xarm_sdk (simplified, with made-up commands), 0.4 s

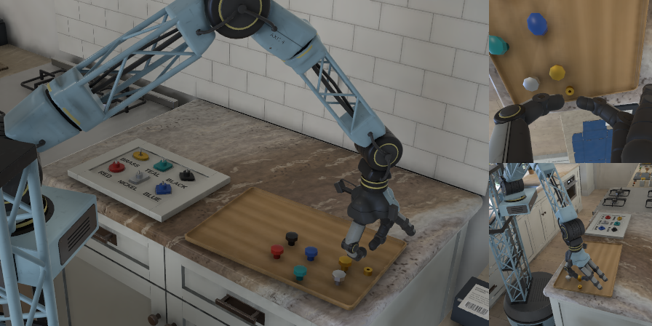R 493 -626 980, 4 -2 -100, 86 -51 4, 19, tips 0 -22 158, 30 124 157, 0 20 160, -30 124 157. Camera -864 -718 1913, 85 25 -47, 29 -96 2
arm.set_servo_cartesian([493.4, -626.4, 980.0, 177.7, -0.2, 59.3])
arm.set_gripper_position(107)
arm.move_thumb(0.0, -22.5, 158.3)
arm.move_index(30.3, 124.5, 157.2)
arm.move_middle(0.0, 20.0, 159.9)
arm.move_ring(-30.3, 124.5, 156.9)

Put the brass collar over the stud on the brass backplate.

arm.set_servo_cartesian([490.1, -635.7, 964.8, 177.3, 0.0, 59.8])
arm.set_gripper_position(109)
arm.move_thumb(0.0, -21.9, 158.4)
arm.move_index(30.3, 124.8, 157.4)
arm.move_middle(0.0, 20.1, 159.6)
arm.move_ring(-30.3, 124.5, 156.8)
